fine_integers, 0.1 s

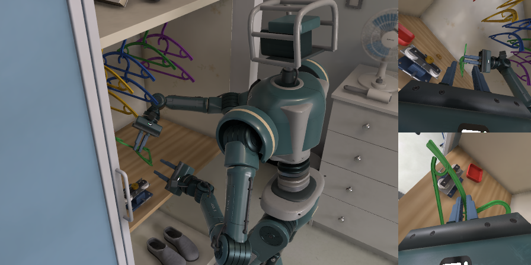R 552 165 161, -5 74 -67, 64 54 55, 10. L 383 223 178, 99 -10 2, -9 -74 66, 36. Base. Camera -388 1065 1084, 48 -68 -55, -82 -57 -1
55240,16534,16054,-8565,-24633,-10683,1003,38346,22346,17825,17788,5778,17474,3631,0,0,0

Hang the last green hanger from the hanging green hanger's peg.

54441,17567,16885,-6469,-24930,-11666,24,37909,21821,17172,17702,6041,17162,3631,4,9,0
